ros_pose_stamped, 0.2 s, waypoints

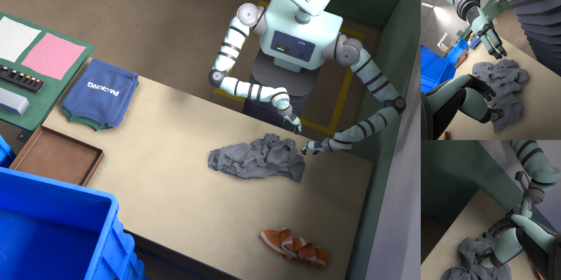R 317 131 948, 0 0 -100, 25 97 0, 52, tips 12 7 104, 17 72 105, 3 72 105. L 396 254 929, 0 0 -100, -23 97 0, 28, tips 13 -19 105, 18 -60 105, 3 -60 105. Base. Camera 1418 100 2671, -45 -15 -88, -39 92 5
right_pose: {position: {x: 0.3168, y: 0.1310, z: 0.9478}, orientation: {x: 0.127, y: 0.992, z: 0.000, w: 0.000}}
right_gripper: {position: 0.0520}
right_thumb: {thumb_x: 0.0121, thumb_y: 0.0071, thumb_z: 0.1044}
right_index: {index_x: 0.0174, index_y: 0.0716, index_z: 0.1055}
right_middle: {middle_x: 0.0034, middle_y: 0.0717, middle_z: 0.1051}
left_pose: {position: {x: 0.3957, y: 0.2536, z: 0.9292}, orientation: {x: 0.113, y: -0.994, z: 0.002, w: 0.001}}
left_gripper: {position: 0.0281}
left_thumb: {thumb_x: 0.0129, thumb_y: -0.0190, thumb_z: 0.1047}
left_index: {index_x: 0.0177, index_y: -0.0598, index_z: 0.1055}
left_middle: {middle_x: 0.0034, middle_y: -0.0597, middle_z: 0.1050}
base: {forward: 0.0000, left: 0.0000, turn_left: 0.000}

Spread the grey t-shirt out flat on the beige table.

right_pose: {position: {x: 0.3153, y: 0.1346, z: 0.9433}, orientation: {x: 0.119, y: 0.993, z: 0.000, w: -0.001}}
right_gripper: {position: 0.0524}
right_thumb: {thumb_x: 0.0122, thumb_y: 0.0068, thumb_z: 0.1044}
right_index: {index_x: 0.0173, index_y: 0.0718, index_z: 0.1055}
right_middle: {middle_x: 0.0035, middle_y: 0.0719, middle_z: 0.1048}
left_pose: {position: {x: 0.3950, y: 0.2518, z: 0.9246}, orientation: {x: 0.103, y: -0.995, z: 0.002, w: 0.001}}
left_gripper: {position: 0.0284}
left_thumb: {thumb_x: 0.0131, thumb_y: -0.0187, thumb_z: 0.1048}
left_index: {index_x: 0.0176, index_y: -0.0601, index_z: 0.1057}
left_middle: {middle_x: 0.0034, middle_y: -0.0595, middle_z: 0.1049}
base: {forward: 0.0001, left: 0.0002, turn_left: 0.000}
